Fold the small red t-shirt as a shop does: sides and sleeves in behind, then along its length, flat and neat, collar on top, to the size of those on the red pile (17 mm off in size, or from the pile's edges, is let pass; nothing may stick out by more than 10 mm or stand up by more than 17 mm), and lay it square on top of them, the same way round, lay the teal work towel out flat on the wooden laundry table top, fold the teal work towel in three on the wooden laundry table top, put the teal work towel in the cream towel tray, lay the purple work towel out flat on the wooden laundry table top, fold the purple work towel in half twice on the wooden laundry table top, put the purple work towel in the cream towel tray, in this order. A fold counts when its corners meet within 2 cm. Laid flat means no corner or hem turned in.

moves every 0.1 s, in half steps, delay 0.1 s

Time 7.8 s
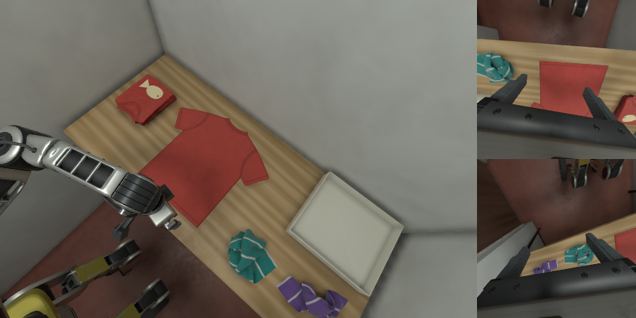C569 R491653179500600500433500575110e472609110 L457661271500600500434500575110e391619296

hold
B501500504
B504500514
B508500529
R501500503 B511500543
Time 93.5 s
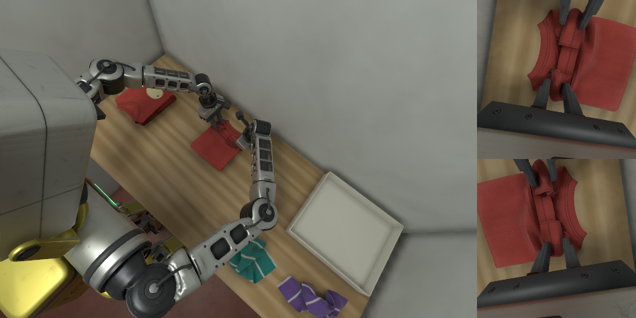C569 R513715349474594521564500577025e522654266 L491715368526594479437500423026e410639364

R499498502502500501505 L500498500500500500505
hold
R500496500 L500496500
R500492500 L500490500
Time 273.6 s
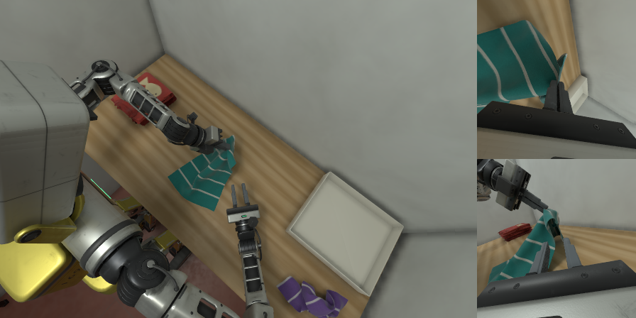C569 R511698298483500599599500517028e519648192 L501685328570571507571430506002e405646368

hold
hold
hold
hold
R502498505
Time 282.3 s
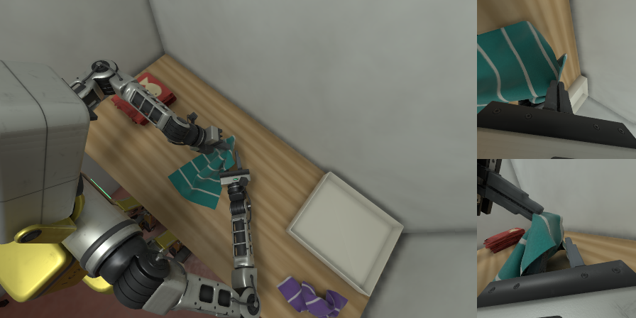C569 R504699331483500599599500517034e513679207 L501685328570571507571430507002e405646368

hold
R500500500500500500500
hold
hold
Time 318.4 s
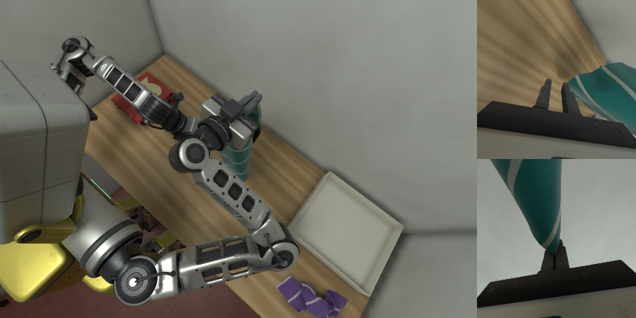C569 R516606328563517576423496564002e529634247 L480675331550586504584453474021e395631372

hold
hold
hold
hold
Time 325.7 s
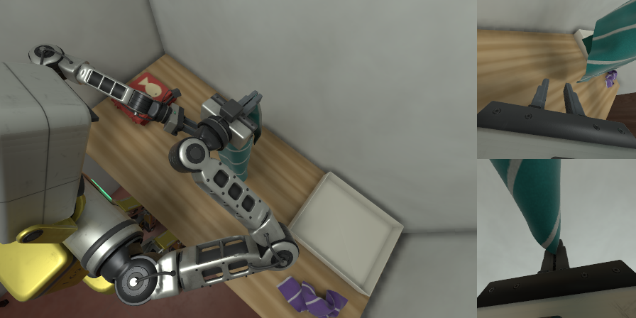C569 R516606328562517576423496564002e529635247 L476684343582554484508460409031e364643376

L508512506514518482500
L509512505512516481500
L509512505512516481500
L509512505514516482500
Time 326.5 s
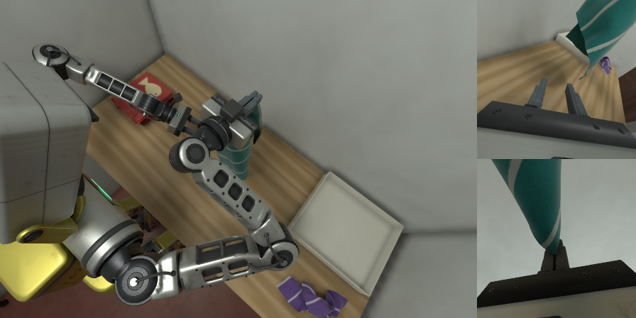C569 R516606328562517576423496564002e529635247 L480689344588537471478479405037e366642377

L510510503511512488500
L510508503510512489500
L511510501508512489503
L511508501508510489500
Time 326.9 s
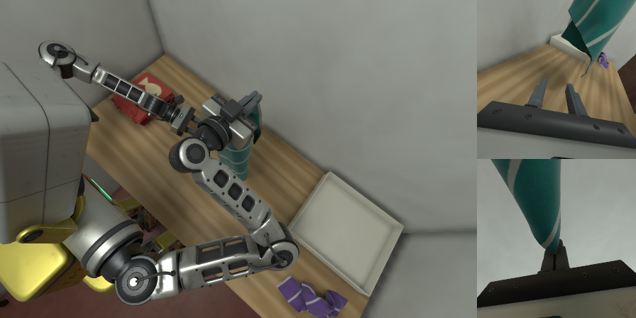C569 R516606328562517576423496564002e529635247 L482691345589530464466491407037e371640377

L509510500507508490500
L508508502506508492500
L507506499504508493500
L504502500503504495500
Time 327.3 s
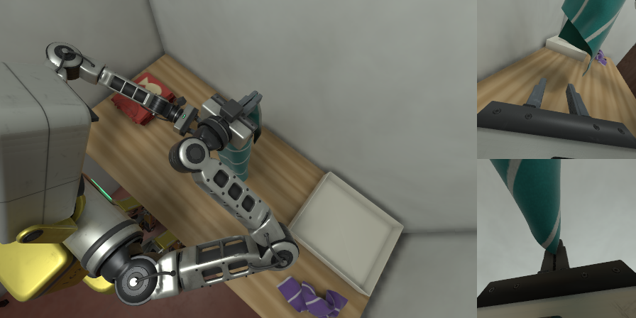C569 R516606328562517576423496564002e529635247 L484693345588526460460498409040e375641377

L500502500
hold
hold
R500500500499496502500 L502498501
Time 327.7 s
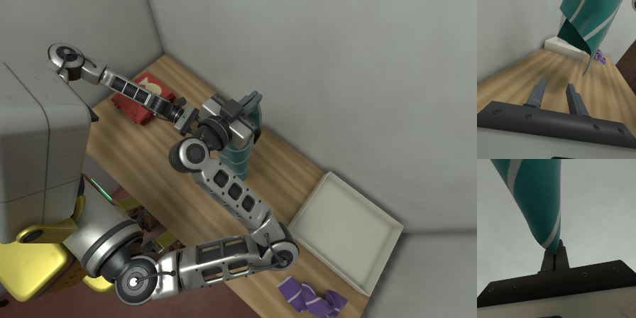C569 R516606328562517576423496564002e529635247 L485694345588524459458500409040e376642377

R497500501499492502500 L501496503500502500500
R497500501501488503500 L501496503500504500500
R496500500500486504500 L501496503e503496499
R496500500500486504500 L503496504498504499500e500498500
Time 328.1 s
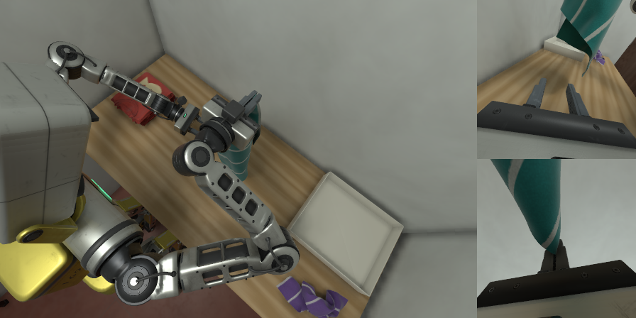C569 R515606328557518580419495559002e529636245 L485693346587524458456500410040e377640376

R496500500502484505500 L501496507498504499500e507496499
R496502500502482505500 L502496505500504500500e507492499
R494500499502480505500 L502492505501504498500e509486500
R493502501501478507500 L500494504501506498500e512490499
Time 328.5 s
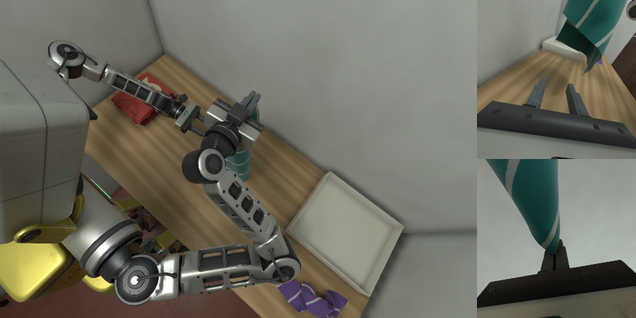C569 R514606328546520587413491548002e530638240 L485692347586523455454500411040e378639376

R495500502501478507500 L502492505498506499500e507492499
R495500502501478507500 L502492505498506499500e510490498
R493500501501476507500 L502492505499506497503e510488498
R493502501501474507500 L502492505
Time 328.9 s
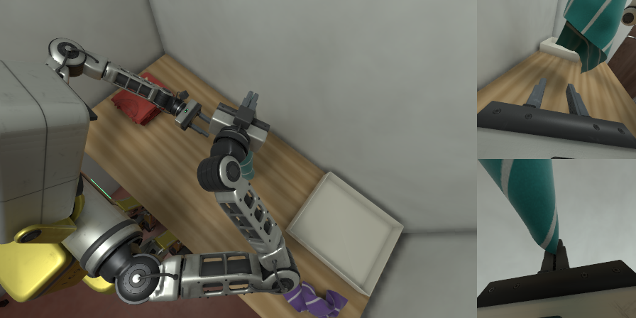C569 R513606328530522593407486533002e530641235 L485690348584522451450500414040e380637376

R493502501501476507500 L501492507500504500500
R493502501501476507500 L501492507498506499500
R495502502501474507500 L503492506498508499500
R495500502501474507500 L502494505498506499500
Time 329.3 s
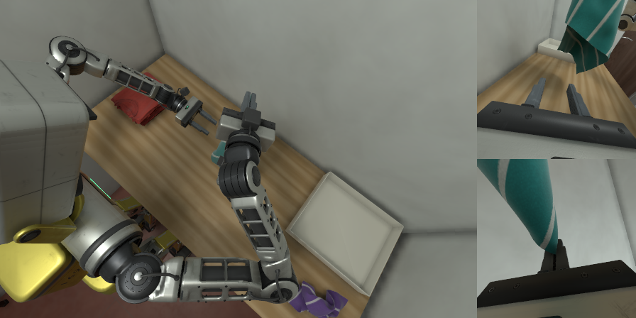C569 R511606328511522597403481515002e530644230 L486688350583521448447499415043e382635376

R493500501501476507500 L501492507501506498500
R491500500501476507500 L501492507501506498500
R494500499503476508500 L502492505498506499500
R496502500503478508500 L502492505498506499500
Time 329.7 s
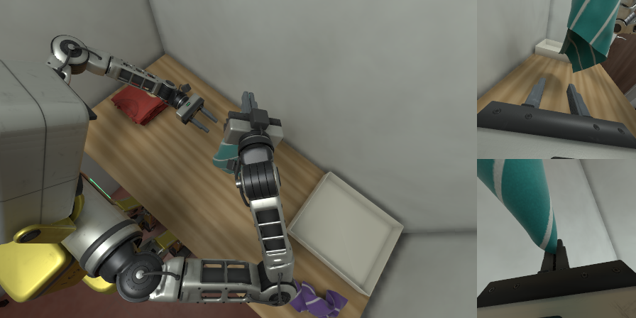C569 R510606329491521597403476496002e530646228 L486687351580520444443500418043e384633375

R493500501501478507500 L501494507499504497500
R492500503500478504500 L502494505499504497500
R495500502500480504500 L502494505500506500500
R495502502501482507500 L503494504500506500500
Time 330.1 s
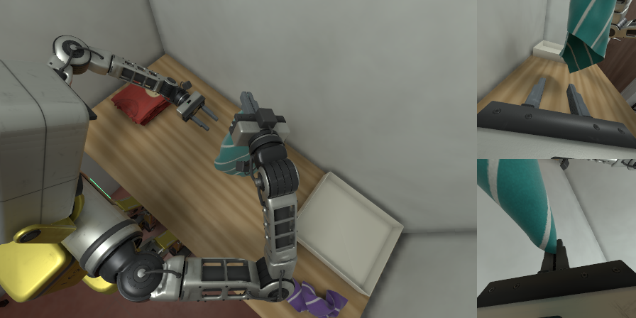C569 R509607329476520595406472482002e530649229 L486686352579518441440500420043e385633375

R496502500502482505500 L503494504
R495500502501484503500e496524534 L500496504498502499500
R493500501500486504500e491536552 L500494504498504499500
R493500501500488504500e481546578
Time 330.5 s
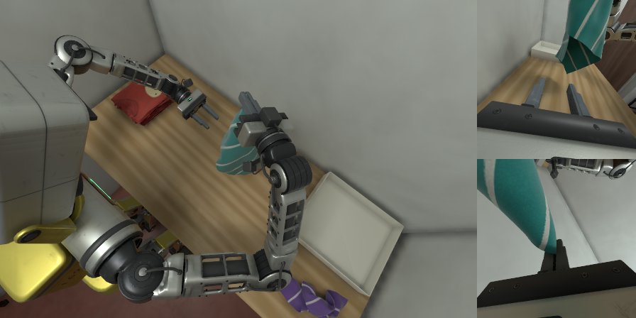C569 R507607329462518591410468469002e529653233 L487684353577518438437500422043e387633375

R497500501501490503500e472550587 L501496503501502498500
R501504503499494502500e479534557
R502502501e492512519
Re500500504
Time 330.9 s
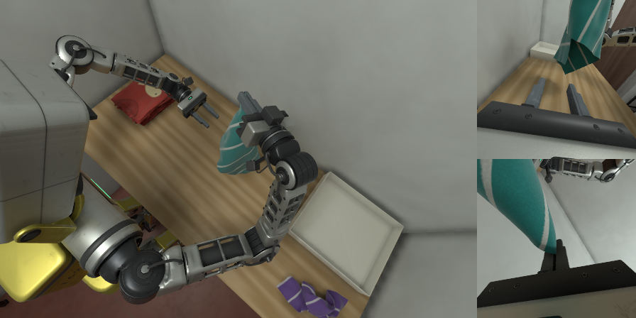C569 R507607329456517588413466463002e525662248 L487684354576517437436500423043e387632375

hold
L500500500
hold
hold
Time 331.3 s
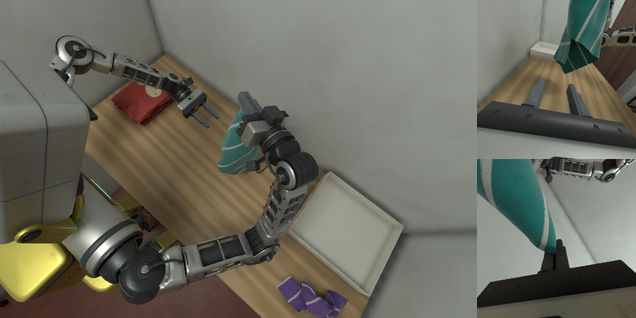C569 R507607329456518588413466463002e525662249 L487684354576517437436500423043e387633375

hold
hold
hold
hold
hold
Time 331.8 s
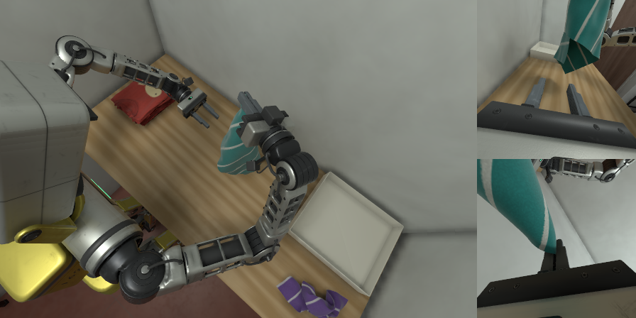C569 R507607329456518588413466463002e525662249 L487684353576517437436500423043e387633375

hold
hold
hold
hold
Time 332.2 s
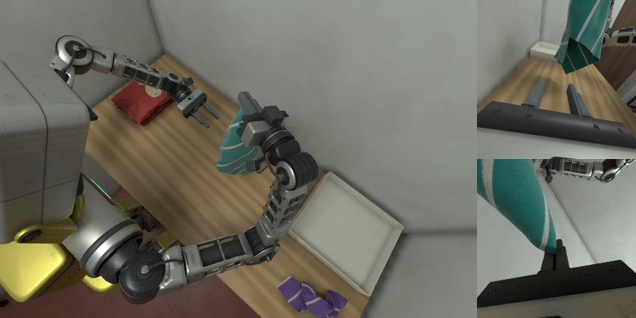C569 R507607329456518588413466463002e525662249 L487684353576517437436500423043e387633375

hold
hold
L506496492
L514492482500498500500
L518488474500496500500
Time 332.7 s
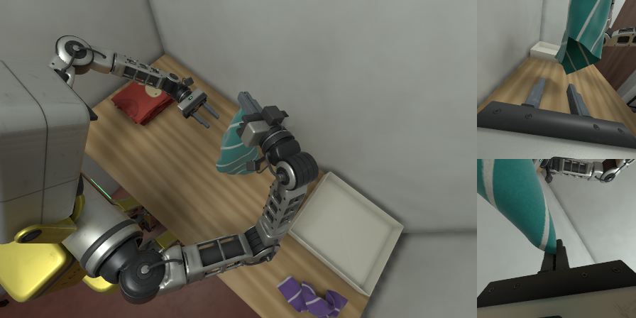C569 R507607329456518588413466463002e525662249 L487683353576517437436500423043e388632374

L523486469500496500500
L527488467500496500500
L531490467500496500500
L535492464500494500500
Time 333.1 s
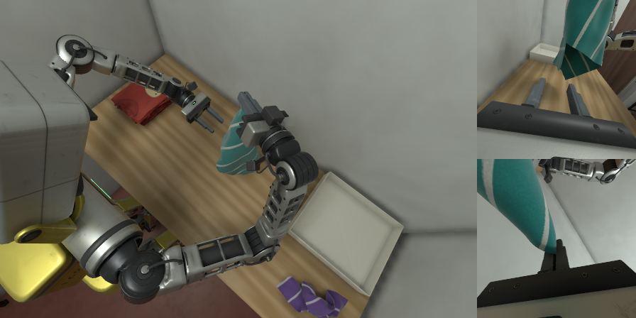C569 R507607329456518588413466463002e525662249 L491681347577517439438500422043e389631374

L536494465500494500500
L537496468500496500500
L536498469500496500500
L535502473
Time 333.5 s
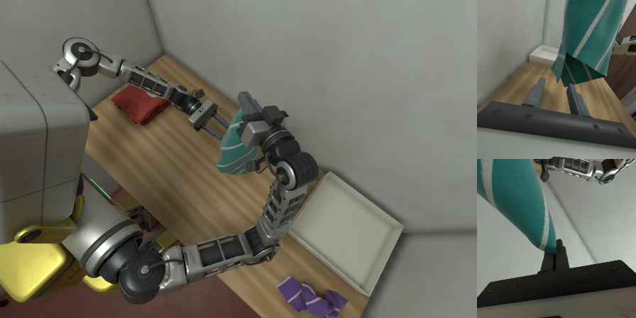C569 R507607329456518588413466463002e525662249 L499679340580517442441500419043e394632372

L534502475500498500497
L529504479
L522504484
L511502492
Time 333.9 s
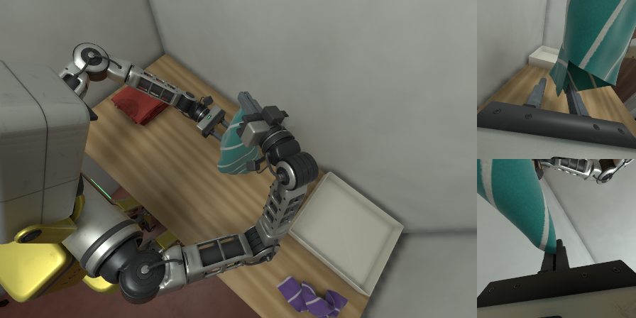C569 R507607329456518588413466463002e525662249 L507680333581518443442500418040e400634370

hold
hold
L499500502500498500495
hold
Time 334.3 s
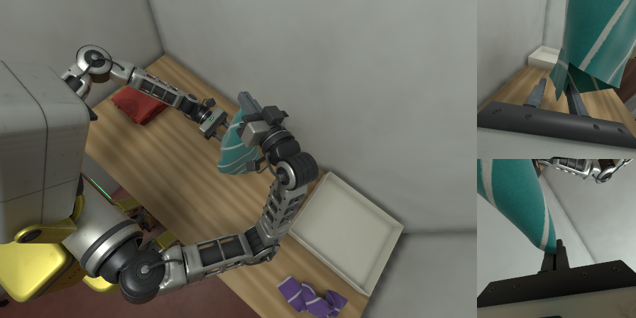C569 R507607329456518588413466463002e525662249 L509680332581517443443500418040e402635370

L500500500500500500495
hold
L500500500500500500496
hold
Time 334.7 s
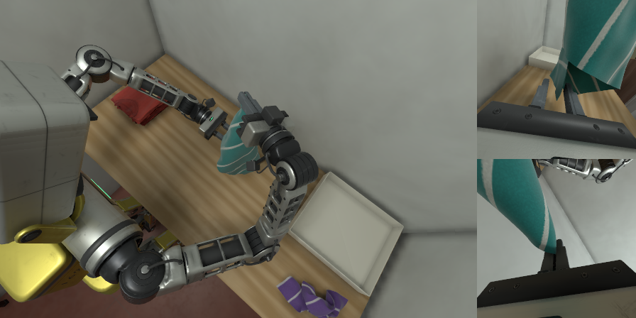C569 R507607329456518588413466463002e525662249 L509680333581517444443500418030e401635370

L500500500500500500495
hold
L500500500500500500495
hold
